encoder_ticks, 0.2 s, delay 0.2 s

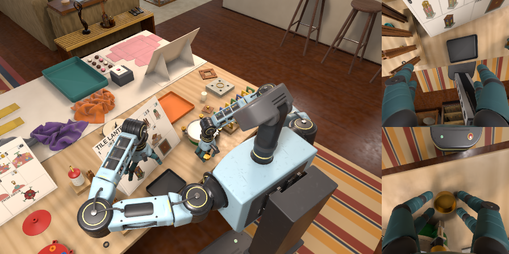R joints 82 29 -114 96 -100 63 161, 437 -97 21, 0 1 -100, 0 100 1, 44, tips 19 -30 131, 19 30 131, -19 30 131, -19 -30 131. L joints 100 72 -88 124 -81 97 -37, 387 266 270, 0 0 -100, 0 -100 0, 112, tips 19 66 131, 19 -66 131, -19 -66 131, -19 66 131. Torso joints 736. Base. Camera -241 462 1157, 57 -39 -72, -57 -82 -1
2983,2374,755,3135,905,2768,3878,44,19,-30,131,19,30,131,-19,30,131,-19,-30,131,3189,2869,1042,3464,1124,3156,1626,112,19,66,131,19,-66,131,-19,-66,131,-19,66,131,736,0,0,2048

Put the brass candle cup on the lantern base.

2984,2374,755,3136,903,2767,3879,33,19,-25,131,19,25,131,-19,25,131,-19,-25,131,3189,2870,1042,3464,1124,3155,1625,112,19,66,131,19,-66,131,-19,-66,131,-19,66,131,736,0,0,2048
